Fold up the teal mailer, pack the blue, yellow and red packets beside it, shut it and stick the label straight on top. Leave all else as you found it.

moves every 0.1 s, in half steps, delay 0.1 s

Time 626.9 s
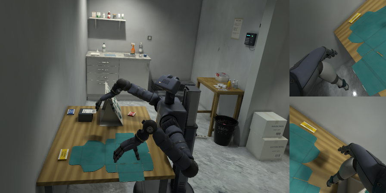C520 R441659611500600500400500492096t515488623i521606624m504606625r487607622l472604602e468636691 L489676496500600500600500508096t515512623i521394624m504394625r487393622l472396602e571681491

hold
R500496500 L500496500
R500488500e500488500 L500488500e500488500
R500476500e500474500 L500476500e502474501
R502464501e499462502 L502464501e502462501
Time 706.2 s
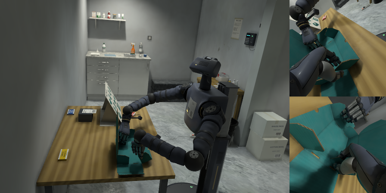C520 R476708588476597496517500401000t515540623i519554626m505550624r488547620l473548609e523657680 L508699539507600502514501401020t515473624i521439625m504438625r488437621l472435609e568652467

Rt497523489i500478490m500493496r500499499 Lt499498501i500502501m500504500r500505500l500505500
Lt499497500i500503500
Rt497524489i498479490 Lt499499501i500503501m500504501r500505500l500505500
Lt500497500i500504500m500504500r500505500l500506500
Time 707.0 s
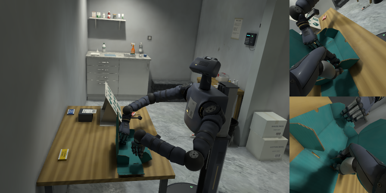C520 R476708589476597496517500401000t515540624i523553626m504550624r488547620l473548609e523657680 L508699540507600502514501401002t515464624i521447626m504447626r487446622l472445609e567652467

Lt501489496i500506497m500503498r500506500l500505500
Lt503478490i499511494m500506496
Lt504470486i499515492m501508495
Lt503473487
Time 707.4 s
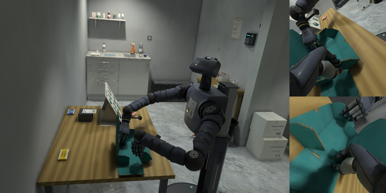C520 R476708589476597496517500401000t516539624i524553626m504550624r488547620l473548609e523657680 L508699540507600502514501401000t515462624i521448625m504448625r487452622l472450610e568652467

Li498516492m501510495
Li495516493
L498506499500500496500
L494514499501500489500
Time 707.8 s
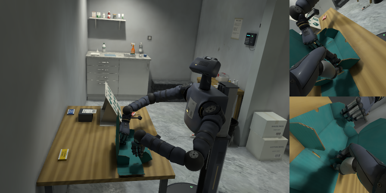C520 R476708589476597496517500401000t516539624i524553626m504550624r488547620l473548609e523657680 L508699540507600502514501401000t516461623i524449625m504448625r487453622l472451609e568652467

L483520498501500485500
L471526496499500488500
R501508498499500506500 L464532495500500491500t501472487i492516492
R502508501499500520500e510500519 L465540493499502493500
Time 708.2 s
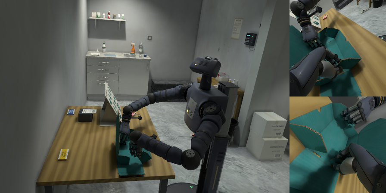C520 R476708589476597496517500401000t516539624i524553626m504550624r488548620l473548609e523657680 L504700540514599503514501401000t518461623i528450625m504449625r487453622l472451609e563653471

R504510502498500529500e516500529 L466544496498502495500
R504508502496500534500 L469544499500500496500t503476489m502513493
R504508502496498534500t498525489r501496498 L475536500500500496500
R504510502496498534500 L481520501
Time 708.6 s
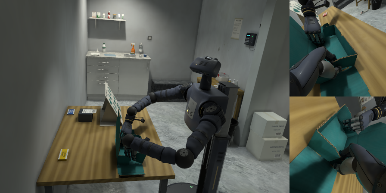C520 R476708589458591494516501401000t516539624i524552626m504550624r488549621l473548609e526658685 L498707539519598503514501401000t515459623i520448625m504446627r487453622l472451609e557656476

R504510502496500534500t498526488 L487510500i500516492
R504512500495500536500
R504512500495498536500
R504512500496498537500
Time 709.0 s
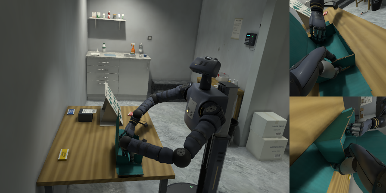C520 R476708589437577491516501401000t515538624i524551625m504550624r488548621l473548609e532662689 L496709539521598503514500401000t515460623i519449625m507447627r487453622l472451609e555657479

R503512499497500535500
R503514499495500536500
R501512498497500528500t501528487
R499512502500500516500 Lt504475488i501515493m498514491
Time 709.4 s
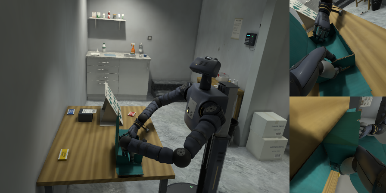C520 R476708589420559488516502401000t514538624i524550625m504550624r488548621l473548609e540671691 L496709539521598503514500401000t515460623i519449625m507447627r487453622l472451609e555657479

R499516502t505530485i496486493m500495497r500498499
hold
hold
R501524503 L497504501t502486495i501508497m498507496
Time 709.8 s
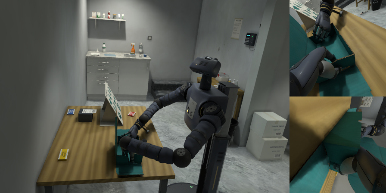C520 R476708589418556489515503401000t515538624i525551625m504550624r488549621l473548609e541672691 L496709539521598503514500401000t515461623i518449624m507447626r487453622l472451609e555657479

R502530501498498508500 L497498501t500499500i500499500m500500501
R501532503 L496460498t500501500i500498500m501499500r500498500l500498500
L497418494t501502500i499497500m501498500r500497500l500497500e499462481
L499406477499496502500t501503500i499497500m501497499r500495500l499495500
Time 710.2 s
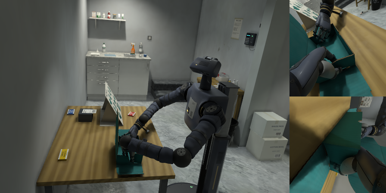C520 R476708589419557488516502401000t516538624i525551625m504549624r488548620l473548609e541672691 L496706539520598503513500401001t514463624i518448625m507446627r487453622l472451609e555656478

L503424456498494504500t501508500i499490500m501490500r500493499l500488501
L506452424498490508500t500517500i500482501m500483500r499477500l500479500
L509474403498486512500t500523500i500478501m500481500r500473501l500475500
L510486392497484514500t500527501i501473501m499476500r500470501l499474500
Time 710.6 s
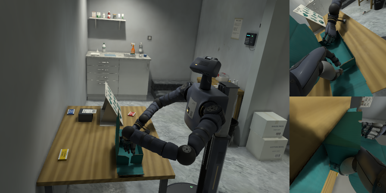C520 R477708589419558489516503401000t516538624i525551625m504550624r488548621l473548609e540671691 L496689530516599503518500402017t515471624i518440625m507437626r487443621l471438610e560648471

L511488390495486513500t500526500i501471500m498475499r501471500l498473496e570474454
L511488390496486512500t500524499i502472500m499473499r501477500l500477493e567470459
L512490393496484512500t500525494i502471494m498476497r500476496l502480490
L516506398497478510500t500524491i502475489m499475491r500472489l500477484
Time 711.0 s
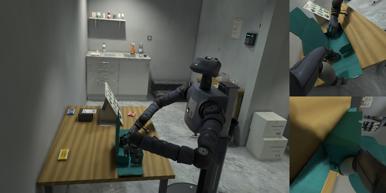C520 R477708589419558489516503401000t516538624i525551625m504550624r488548621l473548609e540671691 L499686506506600502529500404082t515502624i519405626m505406626r488405622l470405607e575643460

L521524405498472508500t499525485i501475483m499474484r500474486l500479483
L526542412498468504500t499518487
L528558422498468499500i500489490m500487490r500491493
L519582442498480499500t500507494i500496496r500494495l499495495
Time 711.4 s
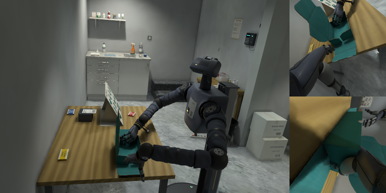C520 R477708589419558489516503401000t516538624i525551625m504550624r488548621l473548609e540671691 L504690486499600501547501412096t515529613i521374611m504375612r488376610l471380590e590639455

L507594465t501503497l499496495
L500564487l499497496
L496524498r500499499
hold
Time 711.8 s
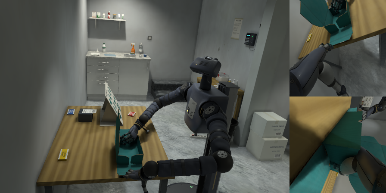C520 R477708589419558489516503401000t516538624i525551625m504550624r488548621l473548609e540671691 L507706477500600500554500416096t515536607i521370607m504370608r488370605l470376585e594642455

hold
hold
hold
hold
R499528506 L504520502501496498500
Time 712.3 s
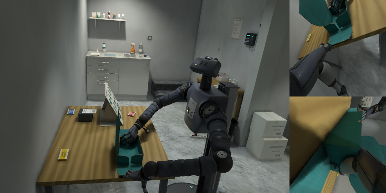C520 R477708589419558489516503401000t516538624i525551625m504550624r488548621l473548609e540671691 L507706477500600500554500416096t515537606i521370607m504369608r488369604l470376585e594642455

L507540504501494498500
L506546510
L497536519
L488522532500510500500e478510507
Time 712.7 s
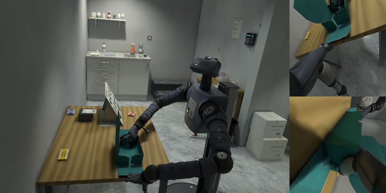C520 R477708589419558489516503401000t516538624i525551625m504550624r488548621l473548609e540671691 L508712478500600501557500418096t515537606i521370607m504369608r488369604l470376585e594644455

L477510542500518500500
L474502540500520500500
L478500536498518499500
L483488527498516499500
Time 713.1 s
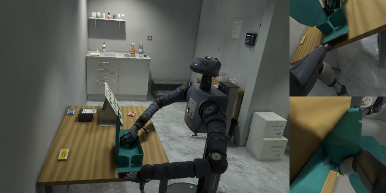C520 R477708589419558489516503401000t516538624i525551625m504550624r488548621l473548609e540671691 L505715485500600501548500412096t515537606i521370607m504369608r488369604l470376585e589647457

L487476520500512500500
L489466517500508500500m499500501
L489464517500508500500
L488464518500510500500
